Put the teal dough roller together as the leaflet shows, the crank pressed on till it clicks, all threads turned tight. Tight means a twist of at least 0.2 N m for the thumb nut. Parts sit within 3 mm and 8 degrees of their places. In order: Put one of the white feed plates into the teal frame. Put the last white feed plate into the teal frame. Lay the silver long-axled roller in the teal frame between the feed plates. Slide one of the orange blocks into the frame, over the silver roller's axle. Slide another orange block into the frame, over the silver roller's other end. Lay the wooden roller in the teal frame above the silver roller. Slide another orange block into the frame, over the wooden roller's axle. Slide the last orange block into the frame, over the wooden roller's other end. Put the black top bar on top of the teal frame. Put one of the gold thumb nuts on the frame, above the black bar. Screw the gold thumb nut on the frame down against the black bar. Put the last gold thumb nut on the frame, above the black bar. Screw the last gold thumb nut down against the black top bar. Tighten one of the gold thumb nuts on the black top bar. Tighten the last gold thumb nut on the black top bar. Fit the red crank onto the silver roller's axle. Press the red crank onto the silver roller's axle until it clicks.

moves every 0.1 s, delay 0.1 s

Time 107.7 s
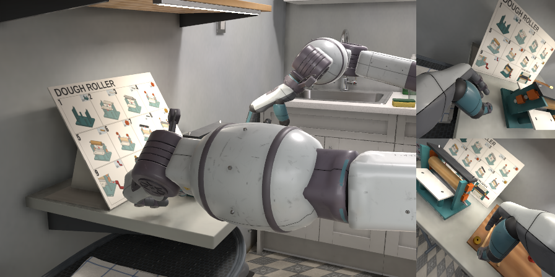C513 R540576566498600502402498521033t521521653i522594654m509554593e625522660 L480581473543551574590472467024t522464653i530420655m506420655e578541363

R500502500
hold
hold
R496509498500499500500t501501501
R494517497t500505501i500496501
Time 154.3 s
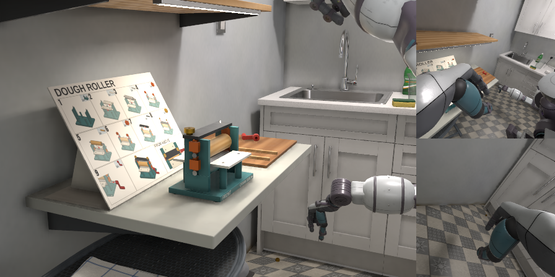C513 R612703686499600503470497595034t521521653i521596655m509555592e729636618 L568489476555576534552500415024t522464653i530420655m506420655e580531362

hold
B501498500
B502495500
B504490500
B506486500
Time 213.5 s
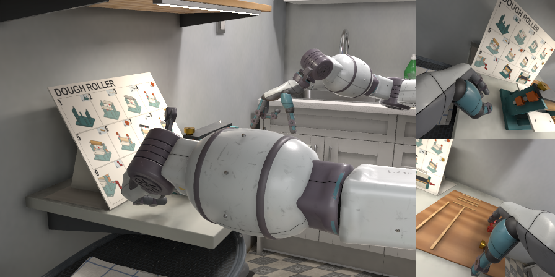C513 R554575623488598484411497545083t522488652i522628653m508554593e678556678 L479580474544550574589471466024t522464653i530420655m506420655e576548364

R494476480526502486500t500512500i500489500e424474488
R487495477528502485500t500511500i500490500e422474483
R485515480527502485500t499511500i499491500e431469479
R490523490522502488500t500511500i500490500e453470483
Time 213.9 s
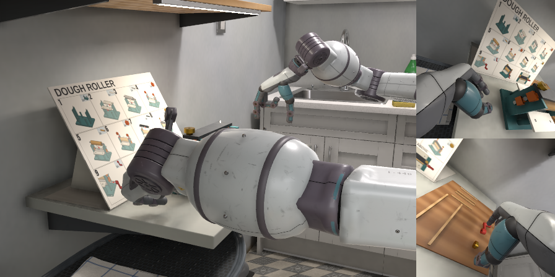C513 R552567618506598519412497547059t522505653i522615654m508554593e651547674 L479581474545550574589471466024t522464653i530420655m506420655e576548364

R497521500517502492500t500511500i500489500e474477490
R502517505509501495500t500509500i500489500e492484497
R503511505t500502500i500495500e502491501
R502505503t500502500i500495500e504497502
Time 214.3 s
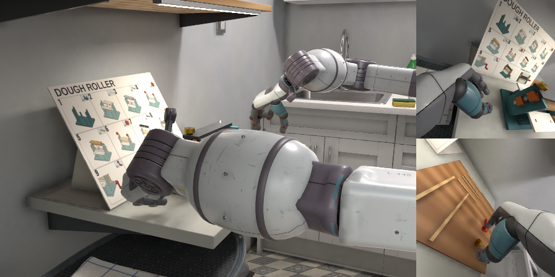C513 R551576617520589542412497548040t522518653i521601655m508554593e638537669 L479581474545550574589471466024t522464653i530420655m506420655e576548364

Rt500502500i500496500e502500501
Rt500502500m500500499
Rt500499500i500499500m500500501
Rt499500500i500499500m500500501
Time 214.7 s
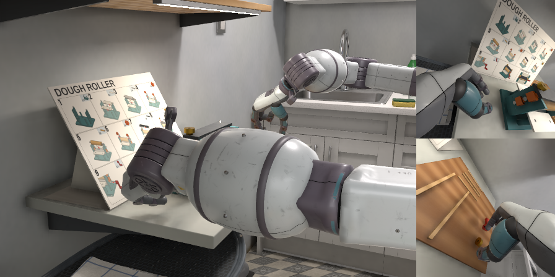C513 R551577618520589542412497548035t522520653i521596655m508554593e639535669 L479580474544550574590471466024t522464653i530420655m506420655e576548364

Rt500504500i500495500m500500498
Rt500501500i500499500m500500499
Rt500501500m500500501
Rm500500501
Rm500500501
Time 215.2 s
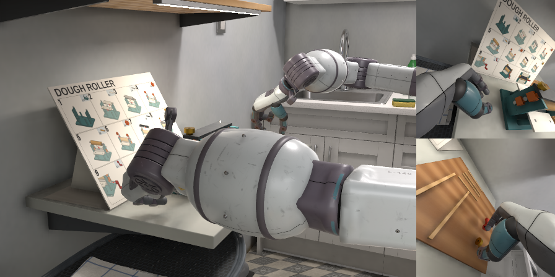C513 R551578618520589542412497548033t521521653i522595655m509554593e639536669 L479581474544550574589471466024t522464653i530420655m506420655e576548364

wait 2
R501509504500496500500t500504500i500496500
R503517508500493500500t500507500i500493500
R504518510500495501500t500510500i501490500
R503513508500498501500t500511500i501489500
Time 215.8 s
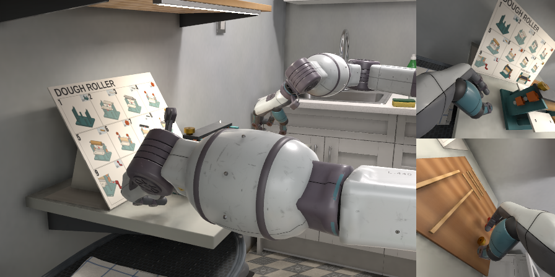C513 R552582620518588543410497543026t521526653i522590655m509554593e642538670 L479581474544550574589471466024t522464653i530420655m506420655e576548364

R502510505t500511500i501489500
R501508503t500511500i501489500
R501505502t500505500i501494500
Rt500500499i500499500
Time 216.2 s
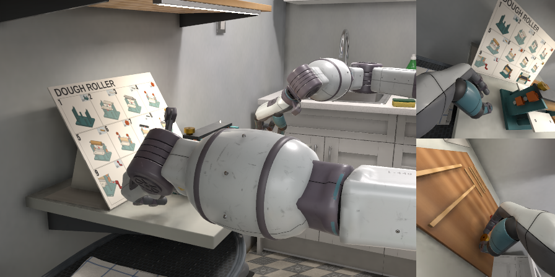C513 R552586622517589543409497542009t521537654i523578655m509554593e646540672 L479581474544550574589471466024t522464653i530420655m506420655e576548364

Rt501503498i501496498m500500499
Rt501506498i501492497m500500496
Rt502509498i502490497
Rm500500496
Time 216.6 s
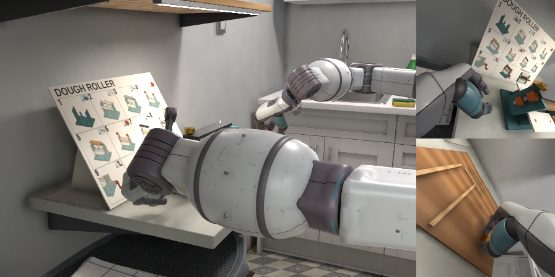C513 R552586622517589543409496542008t521537653i524577654m509554591e646541672 L479581474544550574589471466024t522464653i530420655m506420655e576548364

Ri501492498m500500496
Rm500500496
Rm500500496
hold
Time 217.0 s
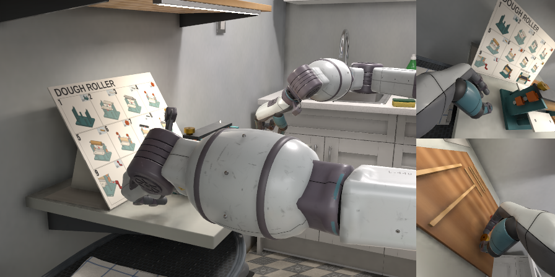C513 R553586622517589543409497542008t521537653i524577654m509554586e646541672 L479581474544550574589471466024t522464653i530420655m506420655e576548364

Rm500500496
R500499500
R500489500498500500500m500500496e501492500
R500478501495500502500t502507498i501493498m500501497e506489501
R500471501487501507500t501506499i501494499e521493506
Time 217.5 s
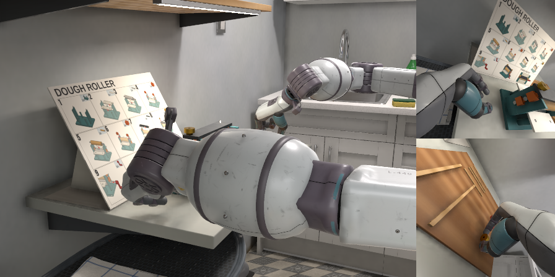C513 R552583622516589541409497542008t522537653i524577654m509554580e648538673 L479581474544550574589471466024t522464653i530420655m506420655e576548364

R501470502478502511500t500503499i500497499m500501500e537501511
R502470503473503512500m500500502e544503512
R501472503472503513500t501505499i501495499e546506511
R500472503473502514500t501506499i501494499m500500501e547507509
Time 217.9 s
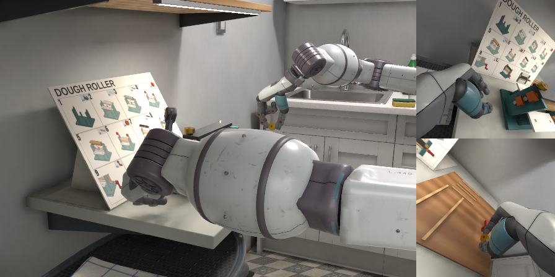C513 R552573622505599516411497545010t522537653i523577654m509555580e659538676 L479581474544550574590471466024t522464653i530420655m506420655e576548364

R500475503473502514500t501507499i501493499m500500499e547508507
R500490502472503515500t501508498i501492498e550513505
R500508502472503515500t501509498i501491498m500500498
R501522503473503515500
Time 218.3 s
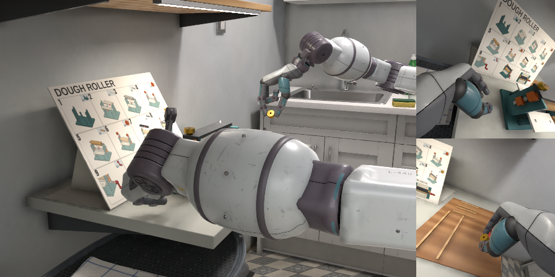C513 R551563621484596476413498549009t522537653i524577655m509555580e679542679 L479581474544550574590471466024t522464653i530420655m506420655e576548364

R501529503473503516500t501508498
R501532503473503516500
R502532503474503516500
R502530503476503515500
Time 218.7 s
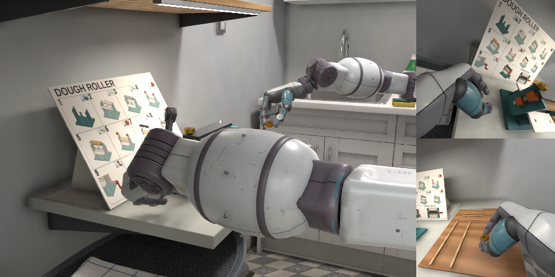C513 R550573620464574444415499553008t522537653i523577655m509555579e700550678 L479581474544550574590471466024t522464653i530420655m506420655e576548364

R502527502479503514500
R501521501487502509500
R501515500494501504500e504502499
hold
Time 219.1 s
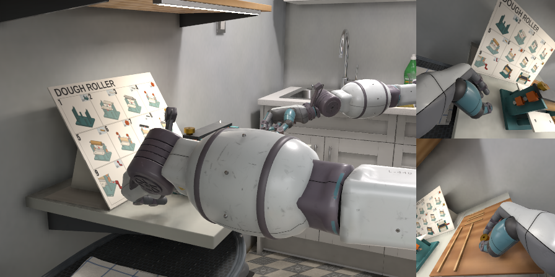C513 R551583620450548427417499556009t522537653i523577655m509555579e710555676 L479581474544550574590471466024t522464653i530420655m506420655e576548364

R500502500t501505499i501495498
Rt500503500i500497499m500500501
Rt500503499m500500503
R500501500m500500504
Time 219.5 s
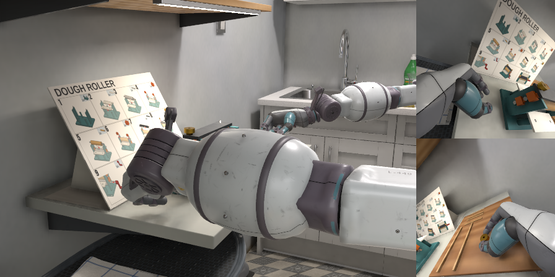C513 R551585620450546427417499556009t522537653i523577655m509555579e710555676 L479581474544550574589471466024t522464653i530420655m506420655e576548364

R500503500
R500506500
R500506500
R500505500
